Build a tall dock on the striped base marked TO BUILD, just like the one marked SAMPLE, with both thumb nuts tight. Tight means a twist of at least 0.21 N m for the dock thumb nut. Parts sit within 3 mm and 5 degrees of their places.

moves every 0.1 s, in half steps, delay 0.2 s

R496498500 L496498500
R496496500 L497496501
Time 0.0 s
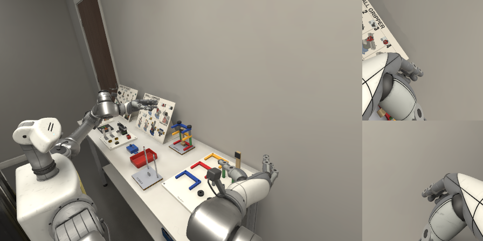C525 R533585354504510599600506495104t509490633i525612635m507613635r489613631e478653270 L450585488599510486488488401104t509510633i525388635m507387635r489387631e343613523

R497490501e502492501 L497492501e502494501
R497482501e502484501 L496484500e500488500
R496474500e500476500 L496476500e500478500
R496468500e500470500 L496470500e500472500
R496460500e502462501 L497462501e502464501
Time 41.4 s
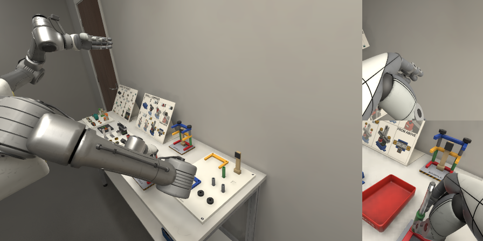C525 R436654458473594522564500577002t516538633i519563635m507549568r489547560e485596354 L409499487599511511512488401104t509510633i525388635m506387635r489387631e297527495

Rt502504499i500495499
Rt500499500i500501500
hold
Rt500499500
R499498499i500501500
R499494499t500497500i500503500
R499482499t499494500i499507500m500499503r500499503
R500466497m500499505r500497506
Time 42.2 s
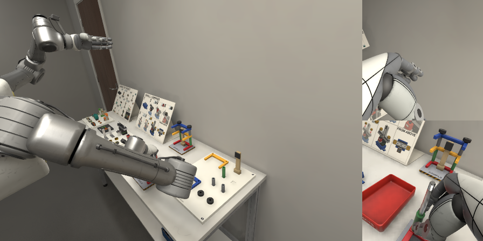C525 R436654458473594522564500577005t516535634i518565636m507549568r489547560e485596355 L409499487599511511512488401104t509510633i525388635m506387635r489387631e297527495

R500444497i498504500m500500506r500497507e519470512
R499424499m500500504r500498507e525460517
R500408500m500498505e527454521
R503400497t500500501m500498505r500500503e528450520
R521404492500502500500m500500505e533444505
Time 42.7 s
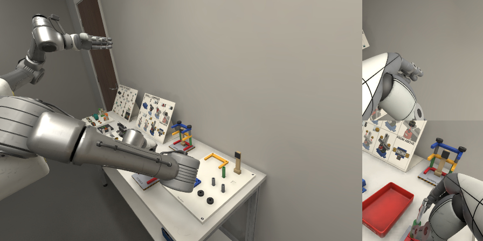C525 R436643458473594523564500577014t515530634i517572636m507548574r489544568e488591356 L409499487599510511512488401104t509510633i525388635m507387635r489387631e297527495

R540420485500504503500m500500502e535446485
R568456478502508504500m500501502e533458457
R591494471503512503500e528474433
R600516466503512503500e523482424
R600520466504512504500e519482425
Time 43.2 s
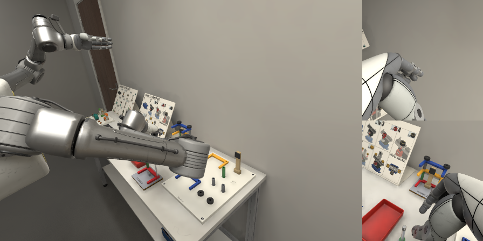C525 R444622456472593524566500575013t515530635i517572636m507546579r489544571e497579354 L409499487599510511512488401104t509510633i525388635m507387635r489387631e297527495

R602520468504512504500
R600518469504514501500
R599520468504514501500
R598520469504512504500e506482446
R599520468504512504500e505480453
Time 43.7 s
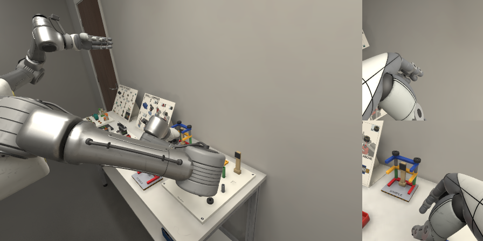C525 R471627448473591530574500567014t515530635i516572636m507547580r489544571e502574334 L409499487599511511512488401104t509510633i525388635m507387635r489387631e297527495

R599520468504514501500e502486459
R599522468504514501500e500492465
R598518469506514503500e500492470
R598518469506514503500
R599520468504512501500
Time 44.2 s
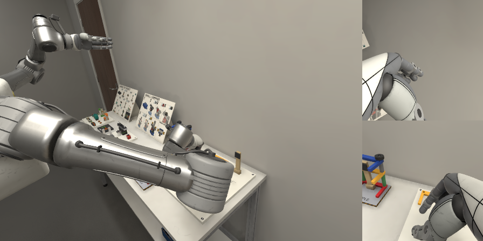C525 R498633441474589536581500558014t515530635i516572636m507547580r489544571e503569321 L409499487599511511512488401104t509510633i525388635m507387635r489387631e297527495

R599520468504512501500
R596518468504514501500
R588520471504514501500
R577522475504512501500e499506504
R549528485
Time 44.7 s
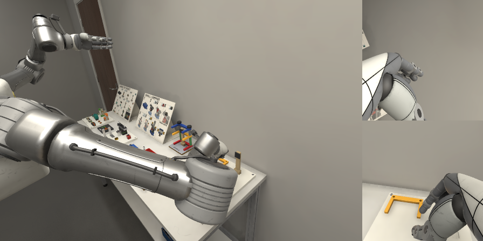C525 R525638433476587543587501548014t515530635i516572636m507547580r489544571e502568315 L409499487599511511512488401104t509510633i525388635m507387635r489387631e297527495

R524530492
R503522497500502497500
R499506499
R496500499
hold
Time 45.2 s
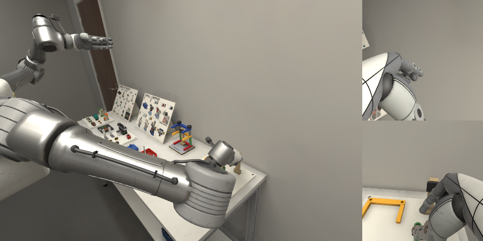C525 R537646430477586545590500544014t515530635i516572636m507547580r489544571e501571316 L409499487599511511512488401104t509510633i525388635m506387635r489387631e297527495

hold
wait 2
R497498500
R496496502
hold
hold
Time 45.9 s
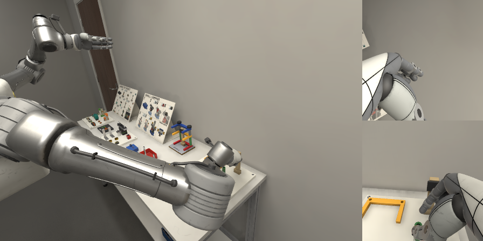C525 R537646430478586546590500543014t515530635i516572636m507547580r489544571e501572316 L409499487599511511512488401104t509510633i525388635m507387635r489387631e297527495

hold
R496510499
R496524499
R496538499
R497544500
R499542499
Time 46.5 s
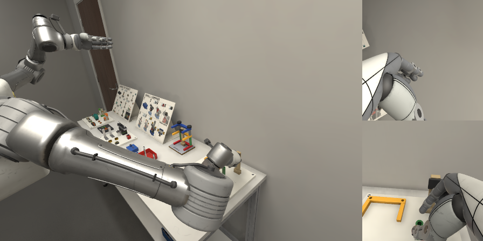C525 R536648430478586545590500543014t515530635i516572636m507547580r489544571e500574316 L409499486599511511512488401104t509510633i525388635m507387635r489387631e297527495

R499534499
R497518500
R499506499
hold
hold
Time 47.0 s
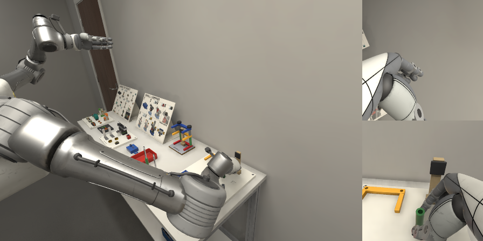C525 R536658430478586546590500544014t515530635i516572636m507547580r489544571e497582318 L409499487599511511512488401104t509510633i525388635m507387635r489387631e297527495

hold
Rt501504500i500496500
R497500497t501506500i500494500
Rt501506500i500494500
Rt501505500i501494500
Rt501505500i501494500
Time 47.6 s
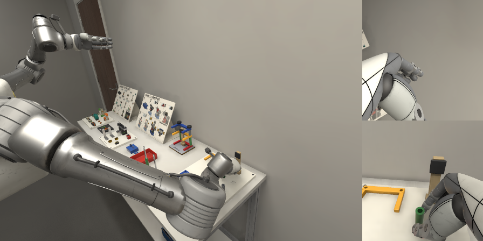C525 R536659430478586546590500543007t516534635i517568636m507547580r489544571e497582318 L409499487599511511512488401104t509510633i525388635m507387635r489387631e297527495

Rt500501500i500497500
Rt501508497i501492497m500500499r500500499
Rt501515494i502485494m500500497r500500497
R497496500t502521492i503481492m500500496
R497492500t502520493r500500497
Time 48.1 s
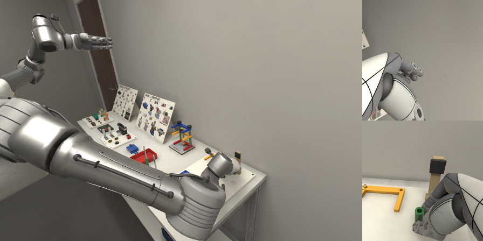C525 R536659430478586546590500543002t516537634i517564636m507547580r489544570e497582318 L409499487599511511512488401104t509510633i525388635m506387635r489387631e297527495

R497480500t502520493m500500497r500500497
R494468500t502520493m500500497r500500497
R480456501500496500500t502520493m500500497r500500497
R462448503500490500500t502520493m500500497r500501497e517458491
R435448506500482500500t502519493m500500497r500501497e518456489
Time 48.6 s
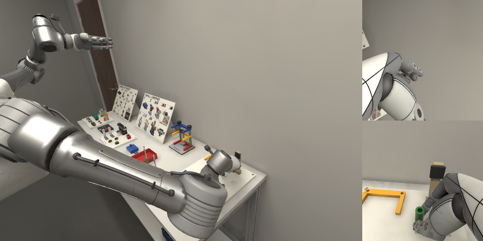C525 R536654430478586546590500543001t516538634i517563635m507547574r489544565e498580317 L409499487599511511512488401104t509510633i525388635m507387635r489387631e297527495

R414454509501478501500t502519493m500500497e514462491
R406460509500476503500t502519493m500500497r500501498e511468494
R404458511499474501500t502519493m500500497
R403458512500474500500t502519493m500501498r500501499
R404458511500474500500t502519493m500501498r499501499
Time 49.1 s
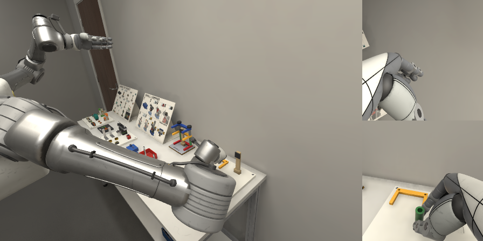C525 R517643432471586541582500558001t516538634i517563635m507548570r489545561e501571313 L409499486599511511512488401104t509510633i525388635m507387635r489387631e297527495

R403458509500474503500t502519493
R403458509500474503500t502519493
R403458509499474501500t502519493i504481493e514470521
R404458511499474501500t502519493e514470526
R403458512499474501500t502519493e513474530
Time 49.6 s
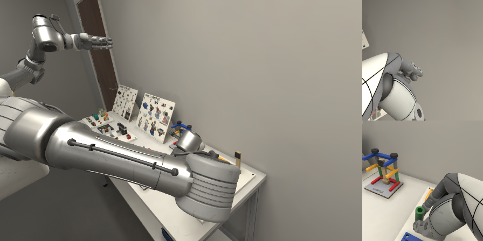C525 R491632435462586534567500575002t516538634i517563635m507549567r488546560e503565313 L409499487599511511512488401104t509510633i525388635m506387635r489387631e297527495

R404458511500474500500t502519493i501481492e510478533
R404458511500474500500t502519493
R404458511500474503500t502519493
R410462510500476503500t502519493
R420470508500478500500t502519493
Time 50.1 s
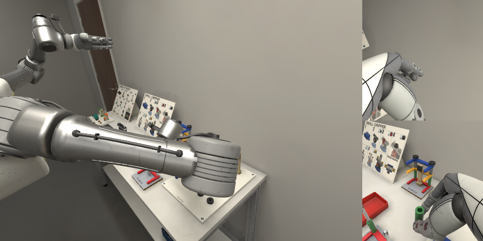C525 R466621437456586524548500588002t517538634i518563635m507549567r488546560e506559320 L409499487599511511512488401104t509510633i525388635m507387635r489387631e297527495

R446494506500486500500t502519493
R472516501500492500500t502519493
R490518499t502519493
R497508497t503519493
Rt503519493
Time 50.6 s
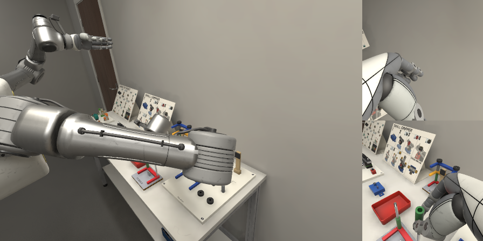C525 R452619439453586518536500593002t517538634i518563635m507549567r488546560e506560327 L409499487599511511512488401104t509510633i525388635m506387635r489387631e297527495

Rt503519493
Rt503519493
Rt503519493
hold
R500504497501500499500
R501508496504500498500
R501508496504500498500
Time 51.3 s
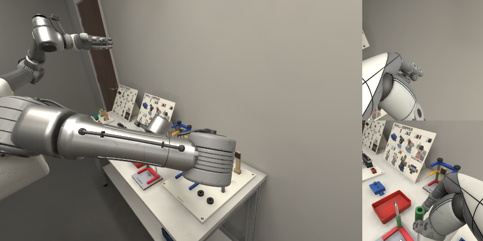C525 R452620439453586518536500593002t517538634i518563635m507549567r488546560e506561328 L409499487599511511512488401104t509510633i525388635m507387635r489387631e297527495

R500506497
R499508499
R499508499
R499508499
R499508499
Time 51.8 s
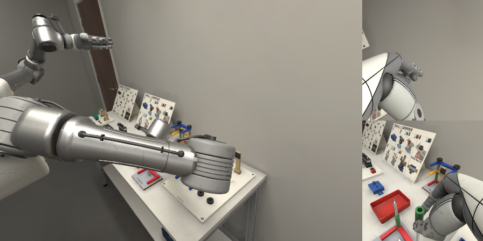C525 R452623439454586520536498593002t517538634i518563635m507549567r488546560e505563326 L409499487599511511512488401104t509510633i525388635m507387635r489387631e297527495

R499508499
R499506499
R499506499
R499506499
hold
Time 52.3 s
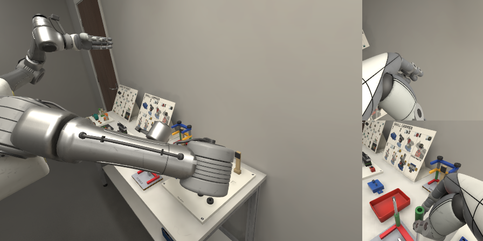C525 R452625439454586520536498593002t517538634i518563635m507549567r488546560e504565326 L409499487599511511512488401104t509510633i525388635m506387635r489387631e297527495

hold
hold
hold
R497512497e500502506
R497526497
R499542499
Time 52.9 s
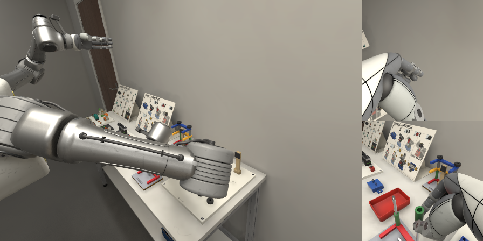C525 R452626439454586520536498593002t517538634i518563635m507549567r488546560e504566326 L409499487599511511512488401104t509510633i525388635m506387635r489387631e297527495

R500554497
R500562497
R497562497
R500562497
R500562497
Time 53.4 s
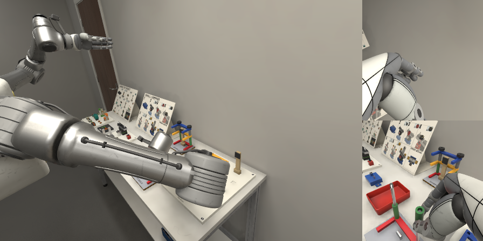C525 R452638439453586520535498593002t517538634i518563635m507549567r488546560e501574326 L409499487599511511512488401104t509510633i525388635m507387635r489387631e297527495

R499558499
R499548499
R499534499
R500520497
R499510499
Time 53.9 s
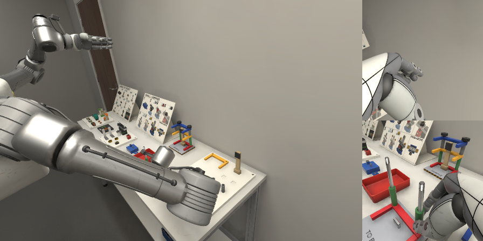C525 R452653439453586519535498594002t517538634i518563635m507549567r488546560e496585326 L409499487599511511512488401104t509510633i525388635m507387635r489387631e297527495

hold
hold
R500498497499500499500
hold
hold
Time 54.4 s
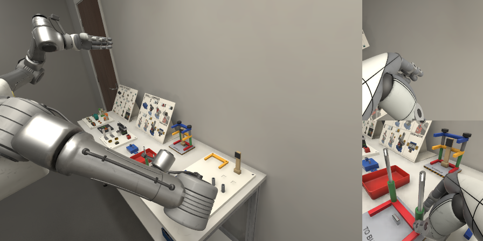C525 R452656439454586520536498593002t517538634i518563635m507549567r488546560e495587325 L409499487599511511512488401104t509510633i525388635m507387635r489387631e297527495

hold
hold
R499500499
R500500497
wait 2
Rt503514496i502485495
Rt501505499i501495499
Rt500499500i500501500
hold
Rt500499500
R499494499t500499500i500500499
R499482499t500497500i500502500
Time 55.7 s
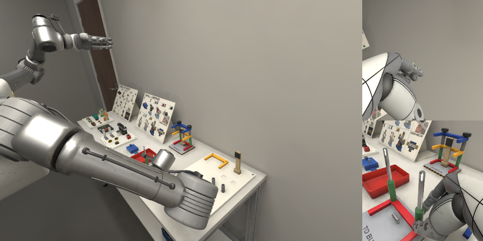C525 R452656438454587519536498593004t516537634i518566636m507549567r488546560e495587325 L409499487599511511512488401104t509510633i525388635m507387635r489387631e297527495

R499466499t499494500i499506500m500499503r500499503e516474506
R499444499i499506500m500499505r500499506e523458507
R499422499i499504500m500499509r501499506e529446507
R497406500t500498500r501499506e532436507
R497398500m500500503r500499505e530430508
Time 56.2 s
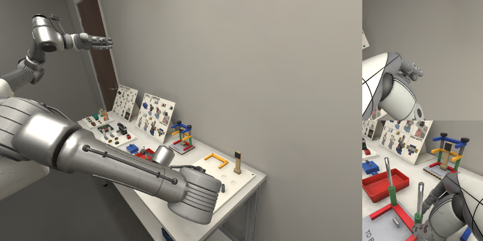C525 R453650438454587519536498593012t515531634i517571636m507548570r488545563e498582326 L409499487599511511512488401104t509510633i525388635m506387635r489387631e297527495

R499402499m499500502r500499504e527428508
R497414497m499500502e523434507
R497438497
R499458499m500500502
R499478499m500500502
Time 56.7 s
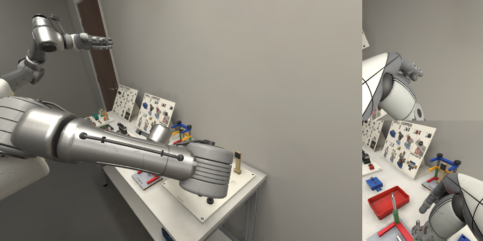C525 R452626438454587519536498593014t515530634i517572636m507547577r489544571e505565326 L409499487599511511512488401104t509510633i525388635m506387635r489387631e297527495

Rm500500502
hold
hold
Rt500499500i500501500m500500501
Rt498491502i500511502m500501511
Rt496477502i501524502m499515537
